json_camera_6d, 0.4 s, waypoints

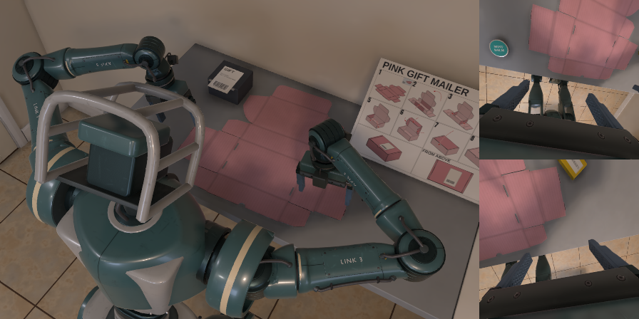R 214 84 1110, 13 65 75, 89 26 -38, 110. L -160 -105 1167, 23 68 69, 87 18 -47, 110. Base. Camera 1964, 0 -60 -80
{"right": {"position": [0.214, 0.084, 1.110], "rotation": [0.440, -0.714, 0.544, 0.889, 0.261, -0.376], "gripper": 0.110}, "left": {"position": [-0.160, -0.105, 1.167], "rotation": [0.444, -0.708, 0.549, 0.865, 0.179, -0.468], "gripper": 0.110}, "base": [0.000, 0.000, 0.000]}

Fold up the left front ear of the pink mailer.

{"right": {"position": [0.212, 0.117, 1.173], "rotation": [0.440, -0.713, 0.546, 0.889, 0.261, -0.377], "gripper": 0.062}, "left": {"position": [-0.108, -0.047, 1.207], "rotation": [0.444, -0.708, 0.550, 0.866, 0.180, -0.467], "gripper": 0.057}, "base": [0.000, 0.000, 0.000]}
